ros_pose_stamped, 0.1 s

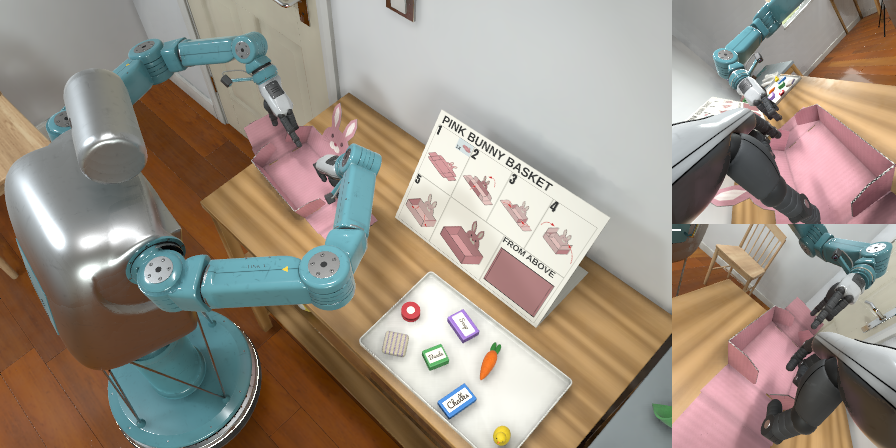R 551 -140 91, 0 4 -100, 1 100 4, 31, tips 16 16 109, 16 79 111, 6 44 74. L 554 56 125, 0 -17 -98, 1 98 -17, 72, tips 15 12 123, 15 -106 124, 6 -44 74. Base. Camera 109 -930 1268, 27 49 -83, 80 -59 -8
right_pose: {position: {x: 0.5505, y: -0.1399, z: 0.0906}, orientation: {x: 0.006, y: 1.000, z: 0.019, w: 0.002}}
right_gripper: {position: 0.0306}
right_thumb: {thumb_x: 0.0158, thumb_y: 0.0157, thumb_z: 0.1087}
right_index: {index_x: 0.0156, index_y: 0.0790, index_z: 0.1110}
right_middle: {middle_x: 0.0062, middle_y: 0.0437, middle_z: 0.0743}
left_pose: {position: {x: 0.5541, y: 0.0559, z: 0.1254}, orientation: {x: -0.003, y: -0.996, z: 0.087, w: 0.000}}
left_gripper: {position: 0.0720}
left_thumb: {thumb_x: 0.0152, thumb_y: 0.0123, thumb_z: 0.1225}
left_index: {index_x: 0.0152, index_y: -0.1057, index_z: 0.1237}
left_middle: {middle_x: 0.0060, middle_y: -0.0438, middle_z: 0.0743}
base: {forward: 0.0000, left: 0.0000, turn_left: 0.000}

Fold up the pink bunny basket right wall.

right_pose: {position: {x: 0.5505, y: -0.1832, z: 0.0686}, orientation: {x: 0.006, y: 1.000, z: 0.022, w: -0.001}}
right_gripper: {position: 0.0266}
right_thumb: {thumb_x: 0.0158, thumb_y: 0.0187, thumb_z: 0.1077}
right_index: {index_x: 0.0155, index_y: 0.0750, index_z: 0.1090}
right_middle: {middle_x: 0.0062, middle_y: 0.0437, middle_z: 0.0736}
left_pose: {position: {x: 0.5530, y: 0.0345, z: 0.0962}, orientation: {x: -0.003, y: -1.000, z: 0.023, w: 0.002}}
left_thumb: {thumb_x: 0.0160, thumb_y: 0.0117, thumb_z: 0.1231}
left_index: {index_x: 0.0154, index_y: -0.1060, index_z: 0.1233}
left_middle: {middle_x: 0.0060, middle_y: -0.0437, middle_z: 0.0736}
base: {forward: 0.0000, left: 0.0001, turn_left: 0.000}
